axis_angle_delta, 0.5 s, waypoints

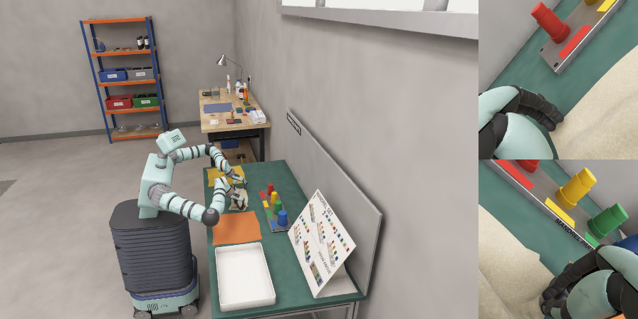R 549 -137 13, 3 -1 -100, 96 -27 3, 0, tips 12 35 104, 18 46 105, 3 46 105. L 573 73 19, 1 0 -100, -100 0 -1, 55, tips 13 -5 105, 18 -73 105, 3 -73 105. Base. Camera 411 -1700 1131, 8 89 -45, 99 -12 -4

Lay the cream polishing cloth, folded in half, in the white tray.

right position: 0.0 0.0 -0.3; rotation: 0.03 1.00 -0.02 0.2; gripper: 0.0; thumb: 0.1 -0.2 0.1; index: 0.0 0.0 0.0; middle: 0.0 -0.1 0.0
left position: -0.1 0.0 -0.4; rotation: -0.15 0.99 -0.05 1.1; gripper: 5.5; index: 0.0 0.0 0.0
base: 0.0 0.0 0.0
